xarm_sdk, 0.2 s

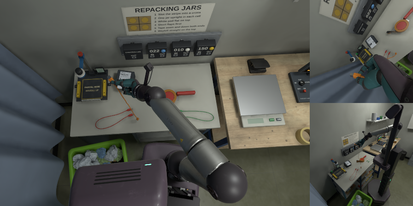R 348 332 566, 4 99 -16, 56 -15 -81, 1, tips 16 35 124, 16 56 125, 7 45 63, -10 43 56, -22 42 51. Base. Camera 19 106 1353, 31 5 -95, 15 -99 0
arm.set_servo_cartesian([347.8, 331.8, 565.7, -101.0, -34.0, 4.0])
arm.set_gripper_position(7)
arm.move_thumb(15.5, 34.8, 124.2)
arm.move_index(16.1, 56.2, 125.5)
arm.move_middle(6.5, 44.8, 62.7)
arm.move_ring(-10.3, 43.0, 55.9)
arm.move_little(-22.2, 42.3, 50.8)
base.move(0.0, 0.0, 0.0)

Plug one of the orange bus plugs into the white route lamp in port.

arm.set_gripper_position(0)
arm.move_thumb(18.4, 62.5, 112.7)
arm.move_index(21.9, 26.9, 110.5)
arm.move_ring(-10.7, 42.5, 55.7)
arm.move_little(-21.8, 42.3, 50.7)
base.move(-0.1, 0.0, 0.0)
